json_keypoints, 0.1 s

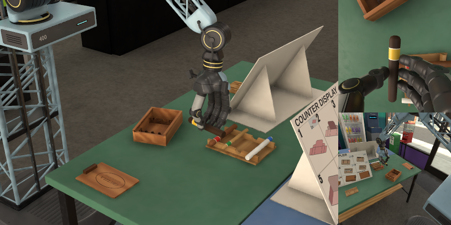R 844 -13 99, -2 -15 -99, 23 96 -16, 15, tips 0 -22 176, 30 16 178, 0 17 178, -30 17 178. Base. Camera 1597 -1250 893, -52 72 -46, 82 57 -4
{"arm": {"points": [846.4, 5.2, 217.8, 839.7, -30.3, 102.1, 847.8, 3.6, 96.6], "thumb": [0.0, -22.0, 175.7], "index": [30.3, 16.3, 178.2], "middle": [0.0, 16.6, 178.3], "ring": [-30.3, 16.7, 178.0]}, "base": [0.0, 0.0, 0.000]}

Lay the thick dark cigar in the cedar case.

{"arm": {"points": [803.2, 2.9, 220.6, 810.0, -31.5, 105.4, 806.5, -12.0, 101.1], "thumb": [0.0, -4.9, 169.0], "index": [30.3, 6.9, 175.0], "middle": [0.0, 7.1, 174.6], "ring": [-30.3, 8.7, 175.3]}, "base": [-0.1, 0.0, 0.000]}
